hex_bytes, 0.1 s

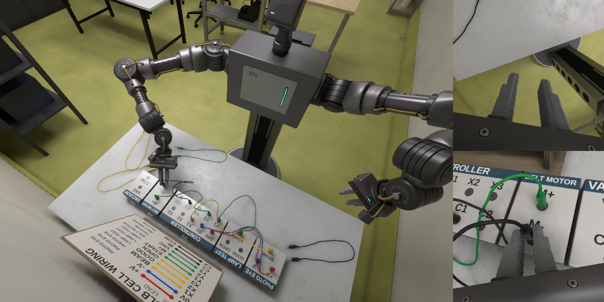R -257 853 367, -4 71 -71, -100 1 6, 13. L 403 612 220, -10 96 27, -51 -28 82, 26. Base. Camera 946, 2 84 53, 100 -3 0

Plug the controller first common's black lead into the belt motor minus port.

7E8800818800800800FFF800800800800800800C48800800800
